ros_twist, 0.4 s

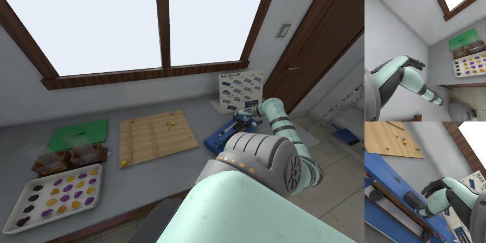R 97 -687 935, -1 -1 -100, 98 -20 0, 35, tips 12 16 105, 20 63 105, 5 63 105. L 385 327 1345, 0 0 -100, -100 0 0, 81, tips 13 10 103, 18 -89 104, 3 -90 105. Base. Head -52 44. Camera 68 -66 1450, 41 -57 -72, -79 -62 4

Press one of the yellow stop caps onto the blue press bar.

right_twist: {linear: {x: 0.114, y: 0.175, z: 0.016}, angular: {x: 0.00, y: -0.01, z: 0.22}}
right_gripper: {position: 0.035}
right_thumb: {thumb_x: 0.000, thumb_y: 0.000, thumb_z: 0.000}
right_index: {index_x: 0.000, index_y: 0.000, index_z: 0.000}
right_middle: {middle_x: 0.000, middle_y: 0.000, middle_z: 0.000}
left_twist: {linear: {x: 0.000, y: 0.001, z: 0.000}, angular: {x: 0.00, y: 0.00, z: 0.00}}
left_gripper: {position: 0.081}
left_thumb: {thumb_x: 0.000, thumb_y: 0.000, thumb_z: 0.000}
left_index: {index_x: 0.000, index_y: 0.000, index_z: 0.000}
left_middle: {middle_x: 0.000, middle_y: 0.000, middle_z: 0.000}
cmd_vel: {linear: {x: 0.000, y: 0.000}, angular: {z: 0.000}}
head: {pan: 0.00, tilt: 0.00}
